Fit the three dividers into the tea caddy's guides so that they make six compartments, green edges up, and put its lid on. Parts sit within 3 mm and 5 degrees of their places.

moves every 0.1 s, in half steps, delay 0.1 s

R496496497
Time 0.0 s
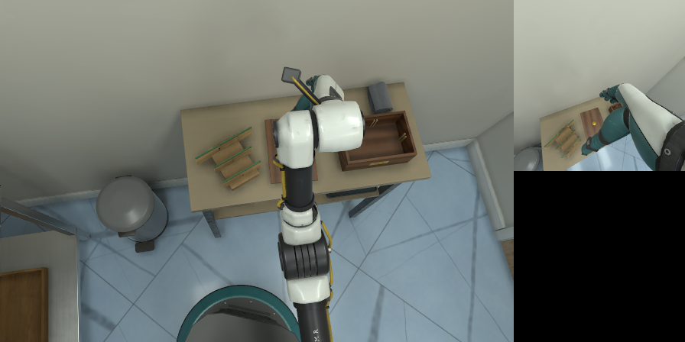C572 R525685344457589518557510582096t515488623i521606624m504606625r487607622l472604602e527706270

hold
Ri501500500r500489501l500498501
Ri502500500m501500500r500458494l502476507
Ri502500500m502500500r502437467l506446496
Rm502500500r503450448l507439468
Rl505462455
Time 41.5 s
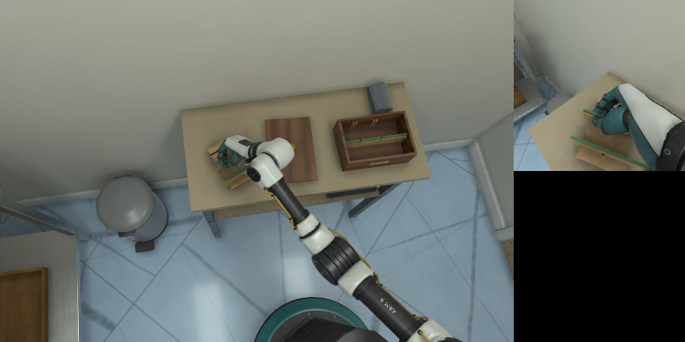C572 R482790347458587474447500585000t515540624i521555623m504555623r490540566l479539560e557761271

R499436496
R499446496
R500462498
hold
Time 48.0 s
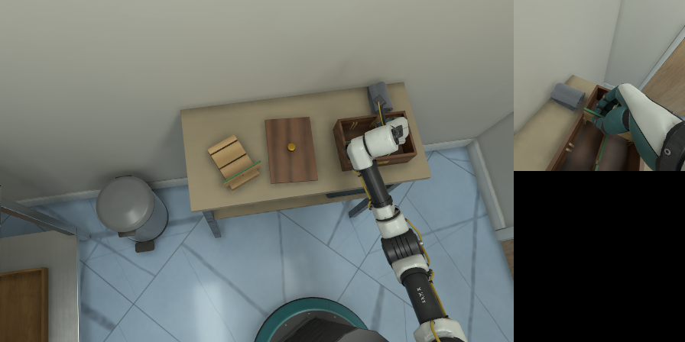C572 R604785377484588545597506523000t516540624i521555624m504554622r490540566l479539560e606777280

R501508496
R501508496
R500508498
R500506498
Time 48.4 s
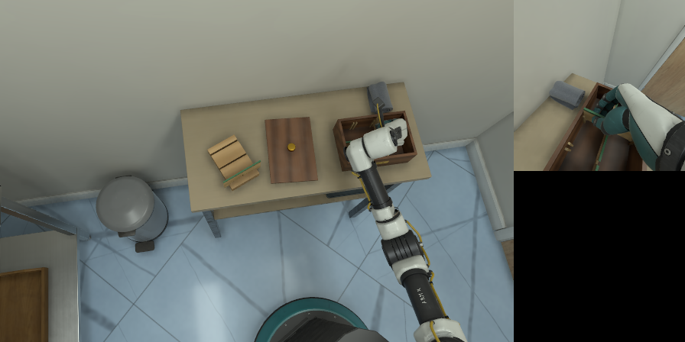C572 R604787377484588545597506523000t516540624i521555624m504554622r490540566l479539560e607778279

R498508498
R499506496
R499508496
R501506496
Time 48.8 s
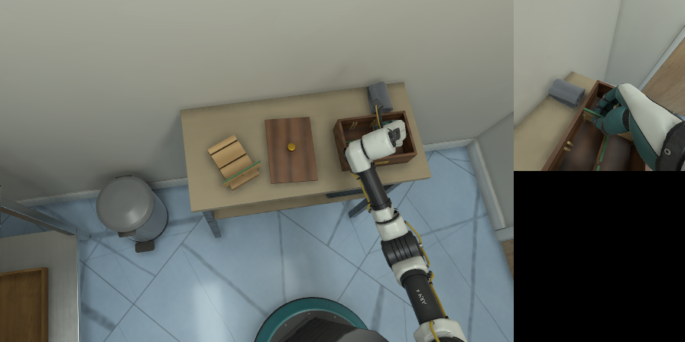C572 R604790377484588545597506523000t516540624i521555624m504554622r490540566l479539560e607779279

R500508498
R500508498
R500508498
R499508496
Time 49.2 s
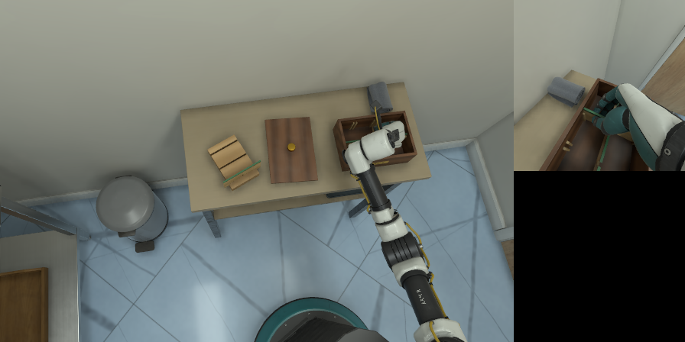C572 R604792377484588545597506523000t516540624i521555624m504554622r490540566l479539560e607780278

R499504496
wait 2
Rt501505498i500497499
Rt500502500i500499500m500499500
Rt500499500i500501500m500501500
Rt500497500i500503500m500503500
Rt500496500i500504500m500504500
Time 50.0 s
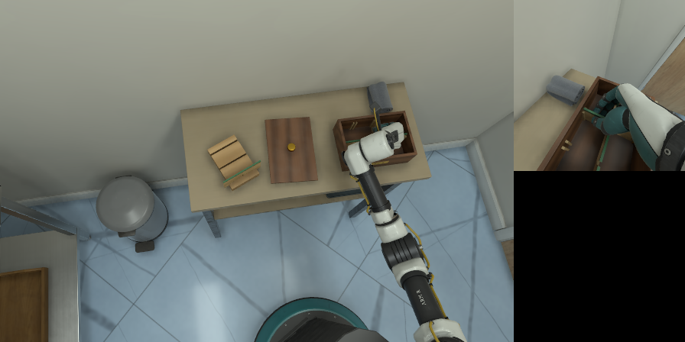C572 R604793377484588545597506523002t516538624i521556624m504555623r490540566l479539560e607781277

Rt500497500
Ri500499500m500499500
R500482498m500499500
R500460498
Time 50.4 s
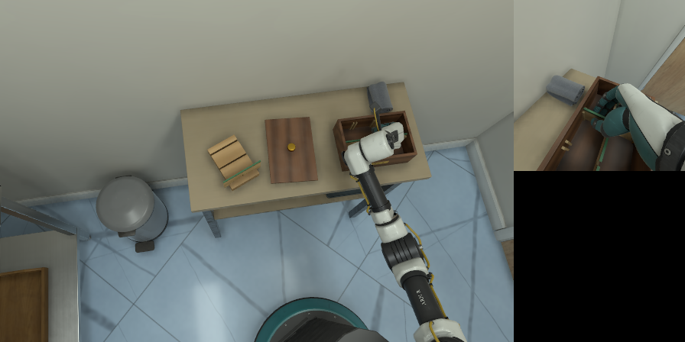C572 R604794377484588545597506523008t516535624i521558624m504557623r490540566l479539560e607781277

R493432494500498500500t500497500i500501500
R478416489500494500500i501503501m501503502
R453428480500486500500t499497500i502504501m502504502
R421460467502474500500i502504501m502504502
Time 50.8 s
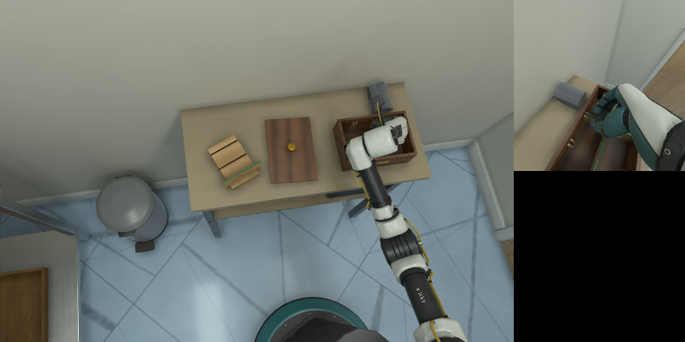C572 R601781376483588544596506526011t516533624i522559624m505559624r490540566l479539560e605777280

R402488461502466500500m501503501
R398500461502462500500t500499500
R405498464502460500500
R413498466502458500500
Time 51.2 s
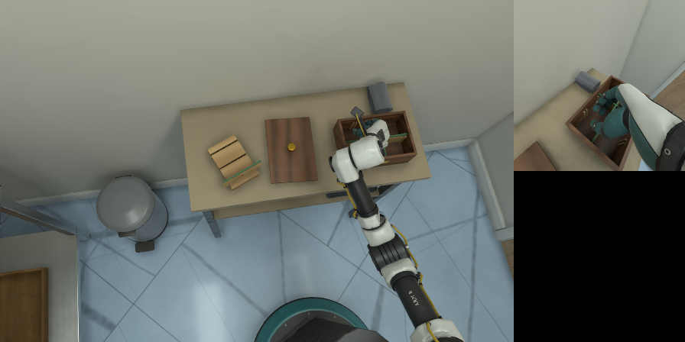C572 R583778369473588540588506547016t515531624i524562625m506562625r490540566l479539560e598781277

R421496469502458500500
R423496470502458500500
R424498470502458500500
R426498471502458500500
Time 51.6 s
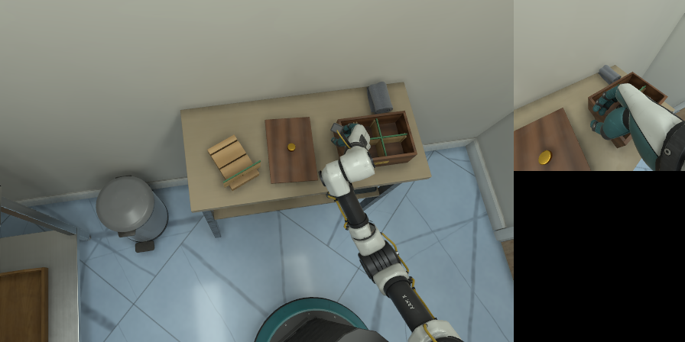C572 R566779363463587532571505570016t515531624i524562625m506562625r490540566l479539560e592785272

R428498473502460500500
R430496475502460502500
R430496475502460502500
R432496474502458500500
